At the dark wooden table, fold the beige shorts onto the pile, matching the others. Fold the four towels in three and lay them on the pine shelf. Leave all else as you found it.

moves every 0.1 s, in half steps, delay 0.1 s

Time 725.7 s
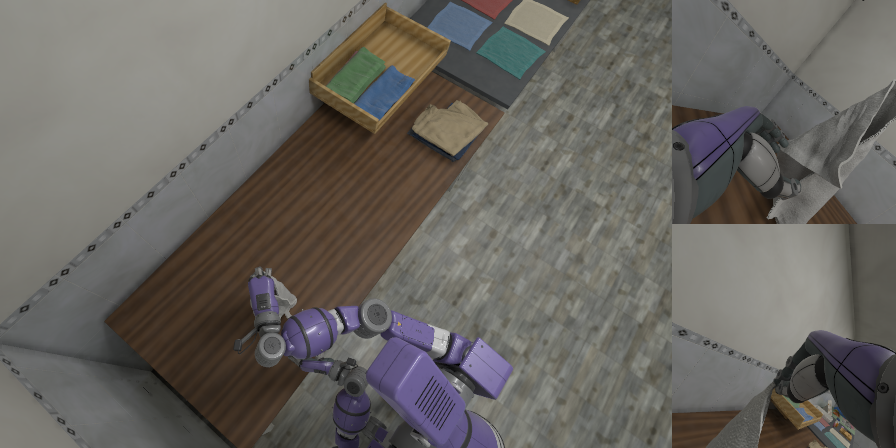C566 R451771333488571570487429570000t515544623i523549625m507548626r488547622e528778305 L477838300458523588591507542050t515486624i521421625m504421625r488421622e514874209

R499522498e499506506 L503518508
R500522500e501504507 L503518508
R500520500e503500508 L503514508
R500514500 L502510506
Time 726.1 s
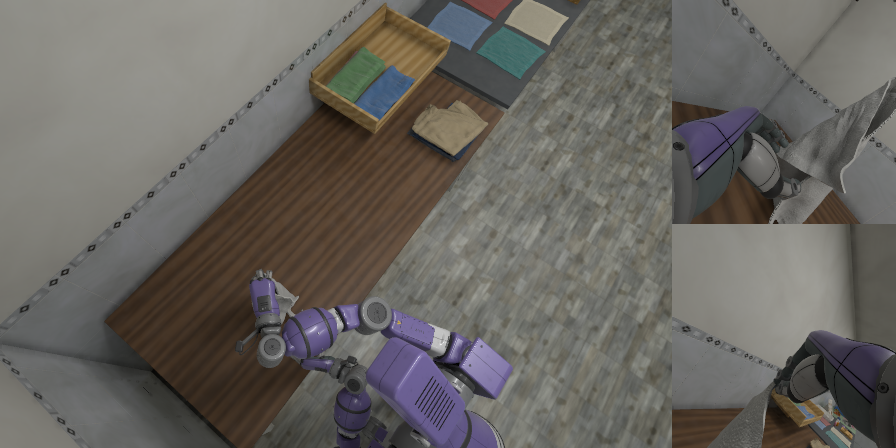C566 R450776333488571570487429569000t515544623i523549625m507548626r488547622e528779307 L478841302458523588591507542050t515486624i521421625m504421625r488421622e516874208

R502504499
hold
hold
hold
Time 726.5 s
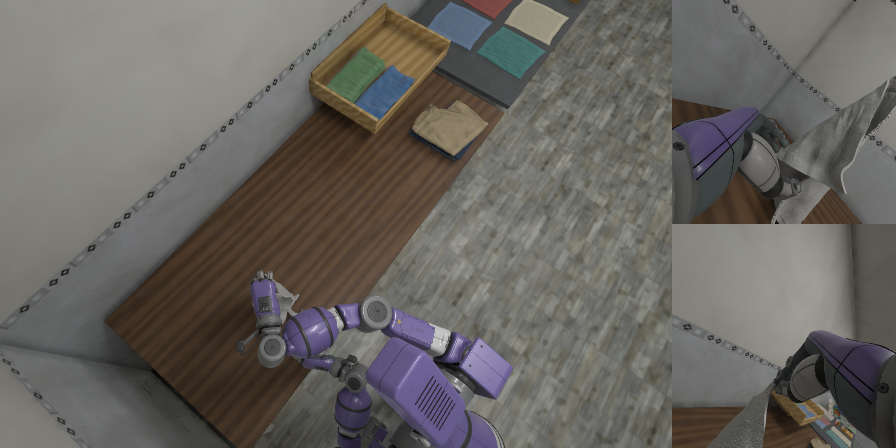C566 R450777332488571570487429569000t515544623i523549625m507548626r488547622e528779308 L478842302458523588591507541050t515486624i521421625m504421625r488421622e516874208

hold
R497498500
hold
hold
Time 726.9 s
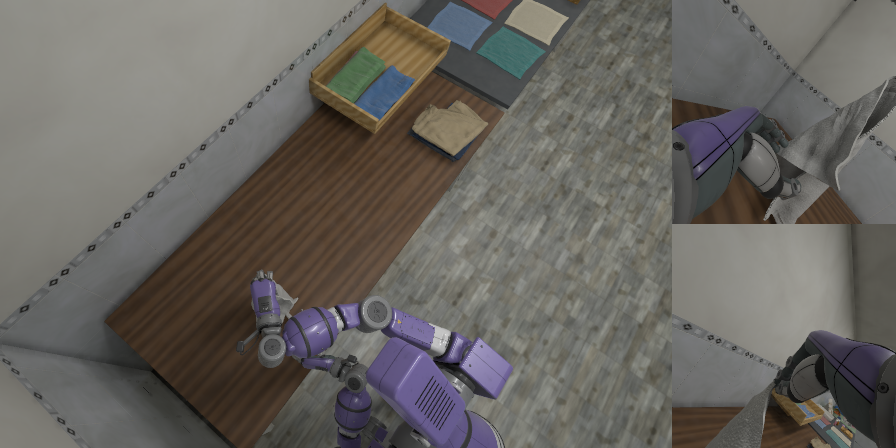C566 R450777332488571570487429570000t515544623i523549625m507548626r488547622e528779307 L478842302458523588591507541050t515486624i521421625m504421625r488421622e516874208

hold
hold
hold
hold
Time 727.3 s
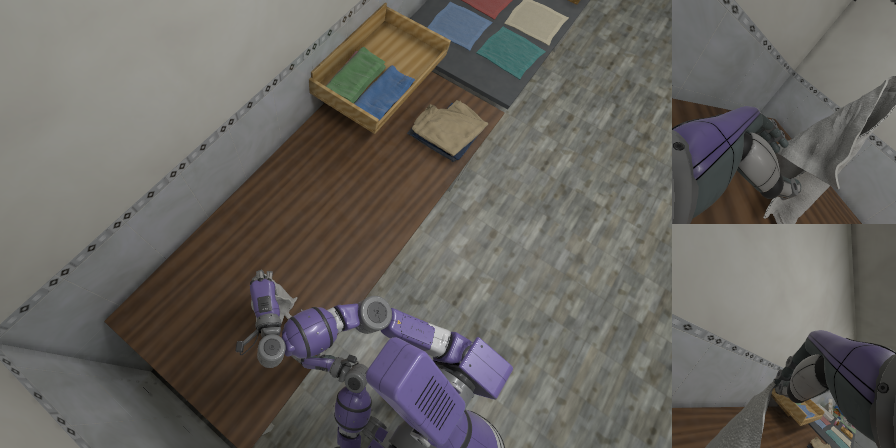C566 R450777332488571570487429570000t515544623i523549625m507548626r488547622e528779307 L478842302458523588591507541050t515486624i521421625m504421625r488421622e516874208

hold
hold
hold
hold
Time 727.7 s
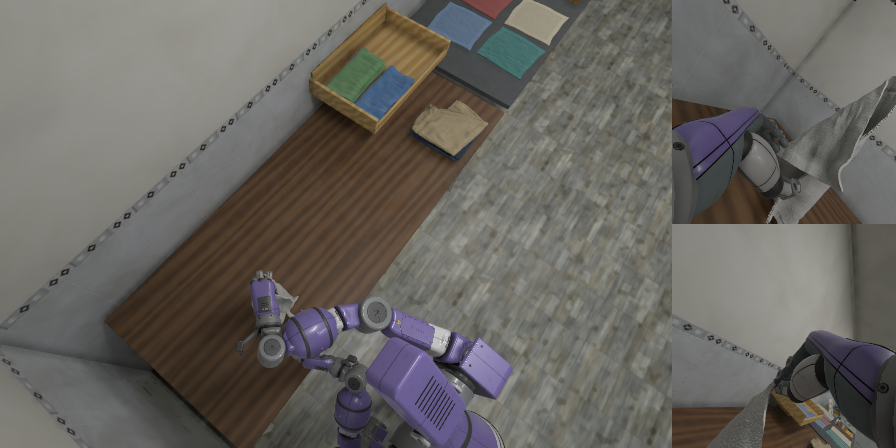C566 R450777332488571570487429570000t515544623i523549625m507548626r488547622e528779307 L478842302458523588591507541050t515486624i521421625m504421625r488421622e516874208

hold
hold
hold
hold
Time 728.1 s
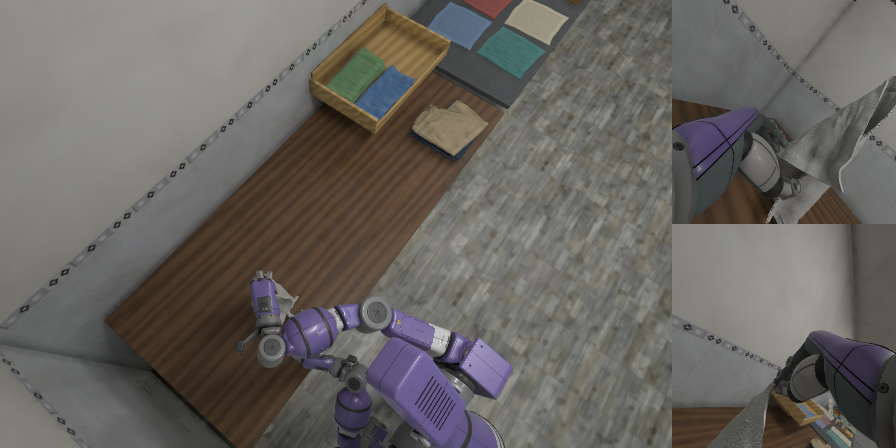C566 R450777332488571570487429570000t515544623i523549625m507548626r488547622e528779307 L478842302458523588591507541050t515486624i521421625m504421625r488421622e516874208

hold
hold
hold
hold
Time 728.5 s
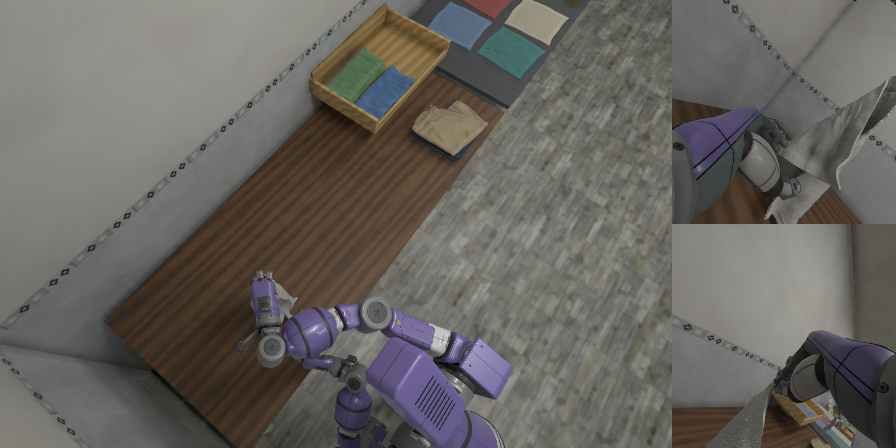C566 R450777332488571570487429570000t515544623i523549625m507548626r488547622e528779307 L478842302458523588591507541050t515486624i521421625m504421625r488421622e516874208

L505498516500494500500
L509496534500488500500
L511496540500486500500
L511496540500486500500
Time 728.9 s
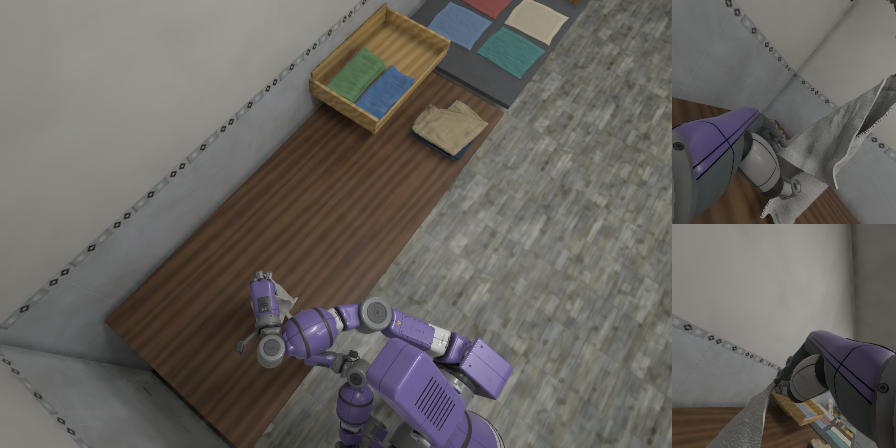C566 R450777332488571570487429570000t515544623i523549625m507548626r488547622e528779307 L479842306454523586589507545050t515486624i521421625m504421625r488421622e518875214

L511494540500488500500e513490559
L510496538500488500500e498484555
L510496538500486500500e488480555
L510496538500488500500e485478552
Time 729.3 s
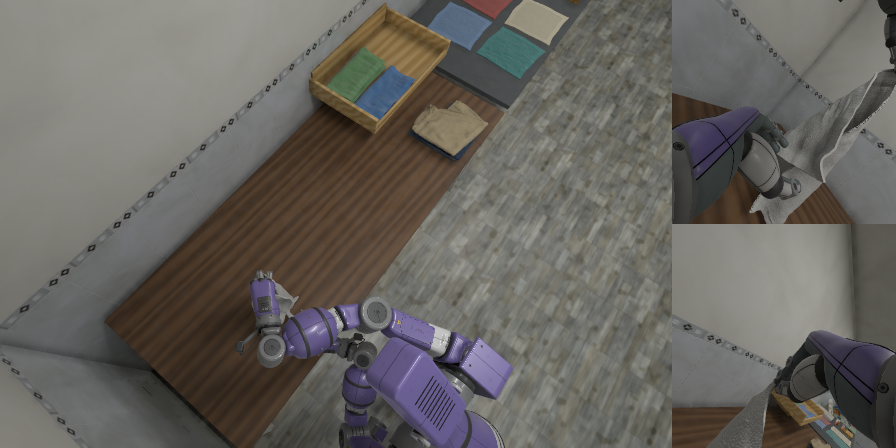C566 R450777332488571570487429570000t515544623i523549625m507548626r488547622e528779307 L481841315445523580583507555050t515486624i521421625m504421625r488421622e520871230

L506496523500492500500e491484530
hold
hold
hold
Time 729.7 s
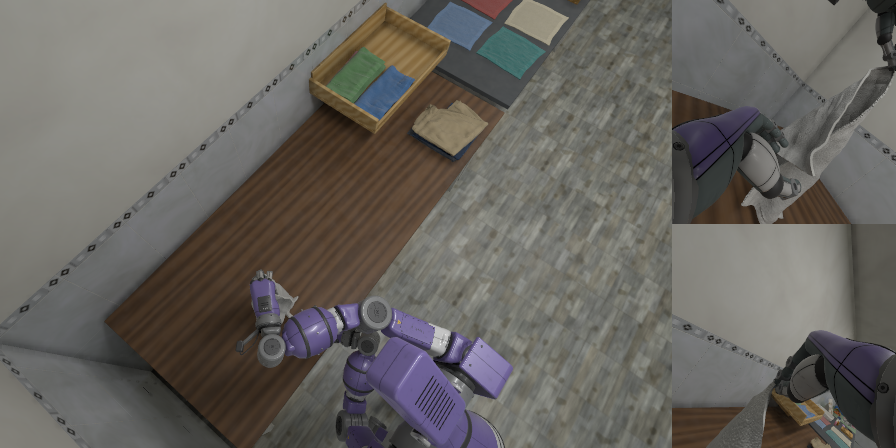C566 R450777332488571570487429570000t515544623i523549625m507548626r488547622e528779307 L482840319440523577580507560050t515486624i521421625m504421625r488421622e519869234

hold
hold
hold
hold
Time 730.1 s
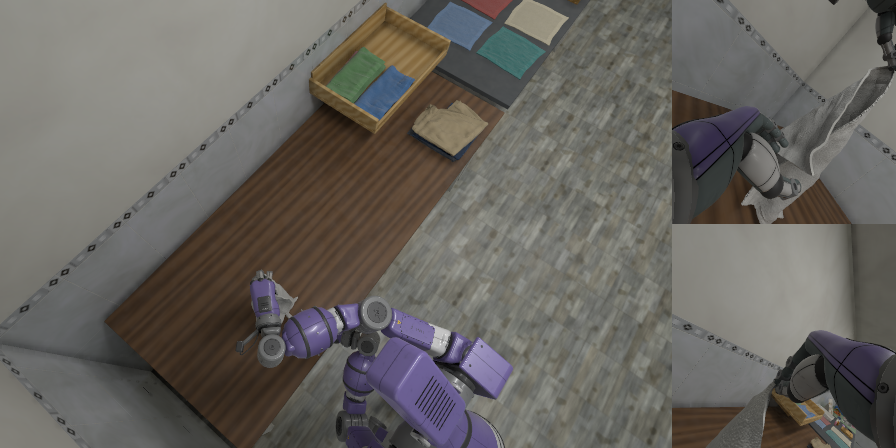C566 R450777332488571570487429570000t515544623i523549625m507548626r488547622e528779307 L482840319441523577580507559050t515486624i521421625m504421625r488421622e519869234

hold
hold
hold
hold
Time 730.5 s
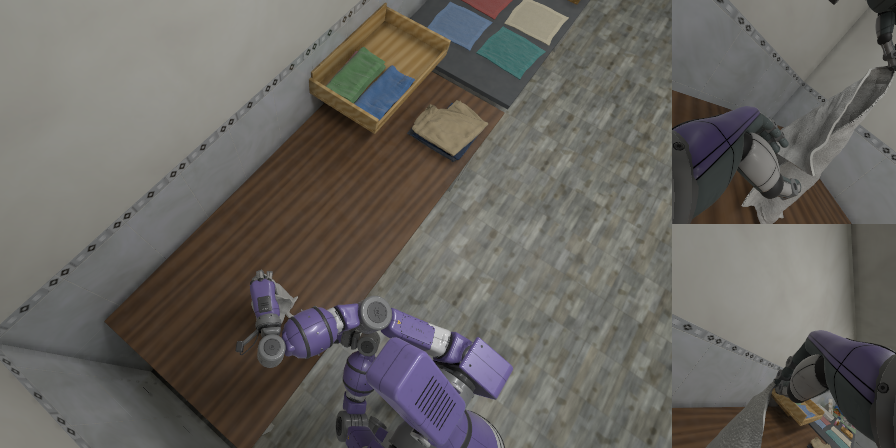C566 R450777332488571570487429570000t515544623i523549625m507548626r488547622e528779307 L482840319441523577580507559050t515486624i521421625m504421625r488421622e519869234

hold
hold
hold
L495494507504492489500t500496500i500504500m500504500r500503500e497490525
L490488510508482478500t500493500i500503500m500502500e493476549
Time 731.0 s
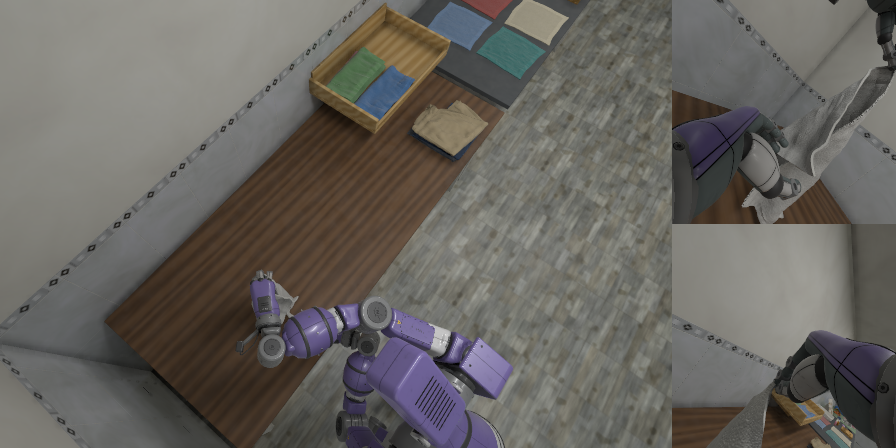C566 R450777332488571570487429570000t515544623i523549625m507548626r488547622e528779307 L481840319440523577580506560049t515486624i521421625m504421625r488421622e519869234

L488484514509480475500t500497500i500502500e493468556
L487484513509480475500t500496500i500503500m500501500e493464553
L487484513509480475500t500501500i500501500e491462553
L487484513509480475500e491460550
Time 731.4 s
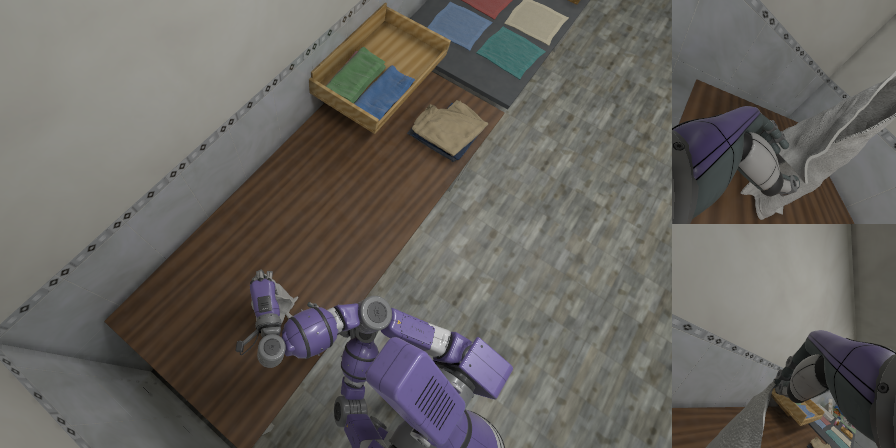C566 R450777332488571570487429570000t515544623i523549625m507548626r488547622e528779307 L478837322434530569569487571041t515480624i521425625m504423625r488423622e517863245

L487484513509478475500m500501500e494458548
L489486511508480478500e506464543
L487494513505488486500e505478526
L484504512e495488509
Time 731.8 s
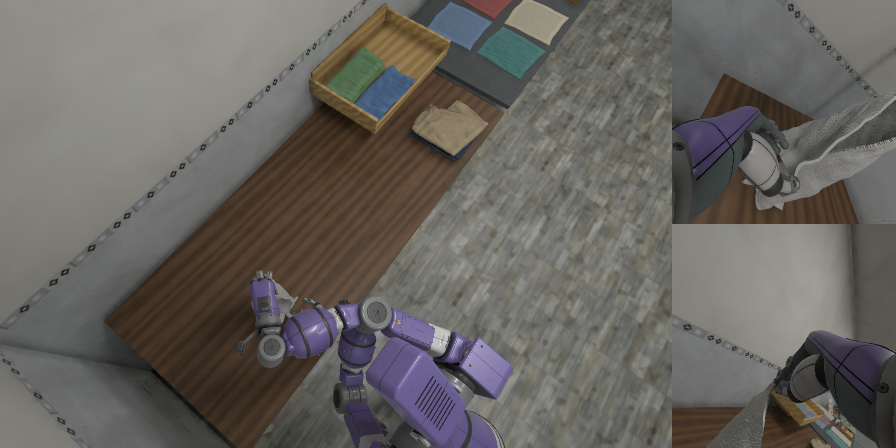C566 R450777332488571570487429570000t515544623i523549625m507548626r488547622e528779307 L475834324430537561554472579042t515482624i521425625m504425625r488423622e517854256

L483508511e486492501
L484510512e484494500
L483508514e483492501
L483508514e483492501
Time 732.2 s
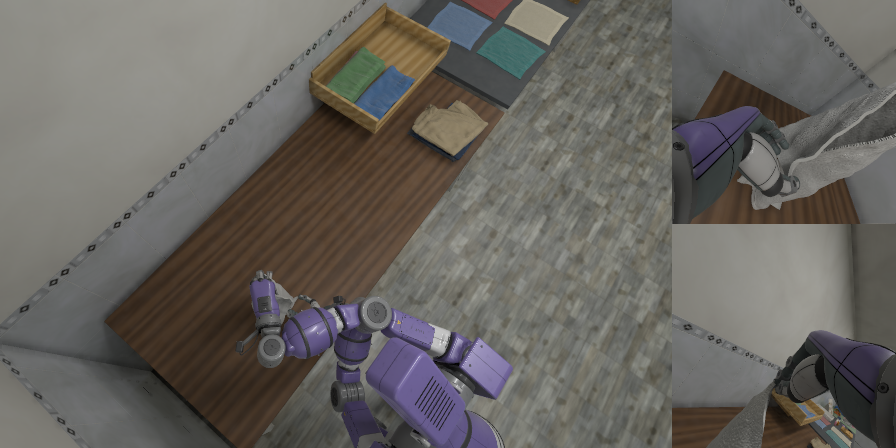C566 R450777332488571570487429570000t515544623i523549625m507548626r488547622e528779307 L472836327430538560553472580042t515482624i521425625m504425625r488423622e515852257

L484510512e484492500
L486508511e486492501
L491506507e490494500
hold
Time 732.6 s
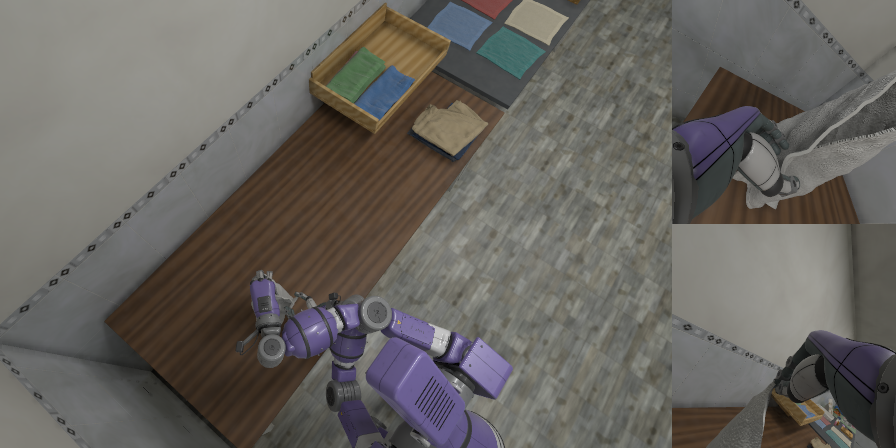C566 R450777332488571570487429570000t515544623i523549625m507548626r488547622e528779307 L468838329430537560553472580042t515482624i521425625m504425625r488423622e511850257

hold
hold
hold
hold
Lt500495500i500505500m500505500r500506500
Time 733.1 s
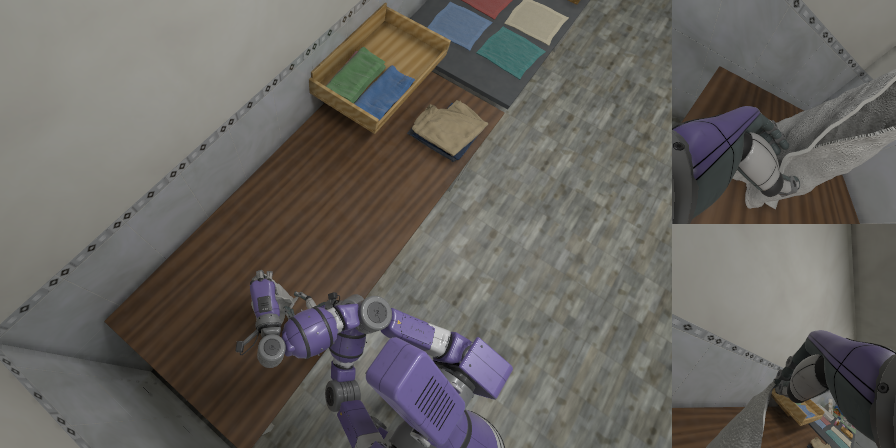C566 R450777332488571570487429570000t515544623i523549625m507548626r488547622e528779307 L468838330430537561553472580042t515482624i521425625m504425625r488423622e511850257

hold
Li500505500m500505500r500506500e490494497
Lt500496500i500505500m500505500r500506500
Lt500496500i500505500m500505500r500506500
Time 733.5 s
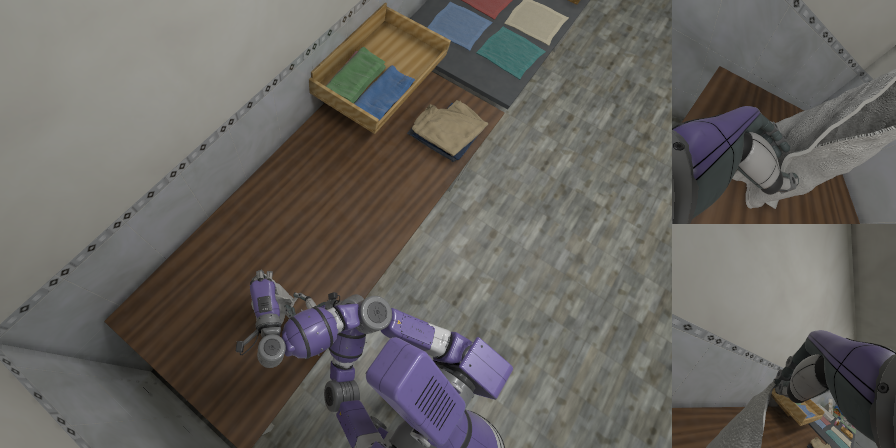C566 R450777332488571570487429570000t515544623i523549625m507548626r488547622e528779307 L468838330430537561554472580031t515477624i521431625m504431625r488431622e509849257

Lt500496500i500505500m500505500r500506500
Lt500496500i500505500m500505500r500506500
Lt500496500i500505500m500505500r500506500
Lt500496500i500505500m500505500r500506500
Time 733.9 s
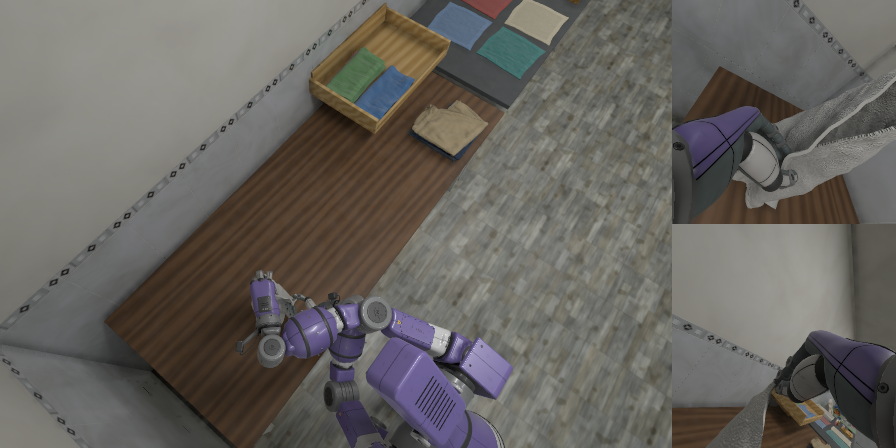C566 R450777332488571570487429570000t515544623i523549625m507548626r488547622e528779307 L468838330430538561553472580020t515472624i521437626m504437625r488439622e509849257

Lt500495500i500506500m500505500r500506500
Lt499495500i500506500m500505500r500506500
Lt499495500i500506500m500505500r500506499
Lt500495500i500506500m500505500r500506499
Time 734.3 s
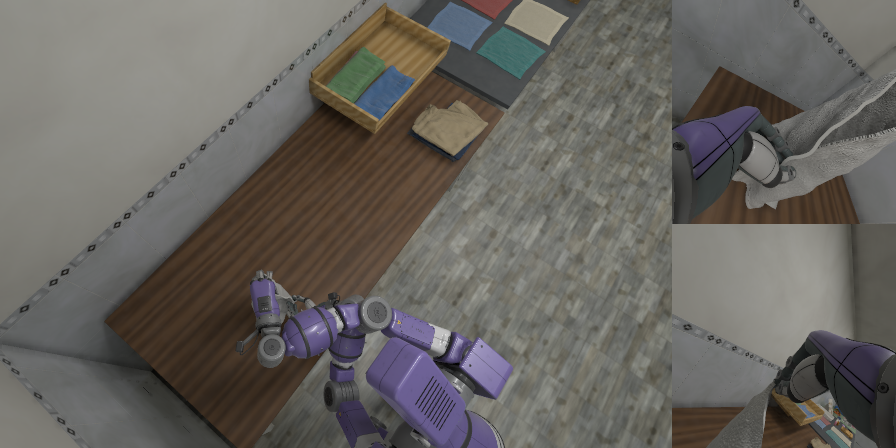C566 R450777332488571570487429570000t515544623i523549625m507548626r488547622e528779307 L468838330430538561553472580007t515466624i521444626m504443625r488446622e509849257

Lt500495500i500506500m500505500r500506500
Lt500495500i500506499m500505500
Lt500494500i500507498m500505500r500503500
Lt500492499m500506499
